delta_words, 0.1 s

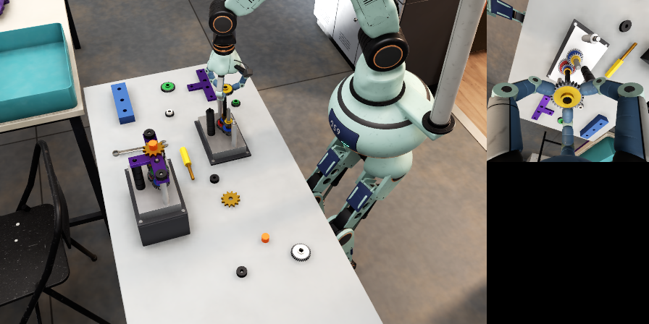R -48 968 1143, 0 100 0, -95 0 -31, 40, tips 0 -29 131, 24 14 132, -24 13 131. Base. Camera 1147, 0 75 67, 100 -1 0

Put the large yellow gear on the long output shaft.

R left 3 down 10 away 3 tipaway 0 close 15t500503499i493496497m506497497 B500500500
